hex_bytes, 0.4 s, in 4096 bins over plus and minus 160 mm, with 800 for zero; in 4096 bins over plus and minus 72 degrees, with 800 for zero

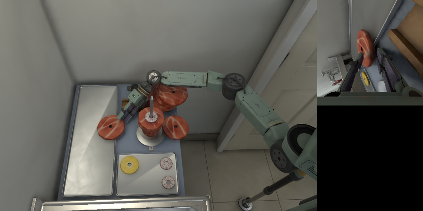R -129 1050 609, -61 55 -57, 45 83 31, 35. Base. Camera 1089, 4 84 54, 100 -4 0

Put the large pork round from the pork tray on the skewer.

7FB7D587B800800800B45800800800
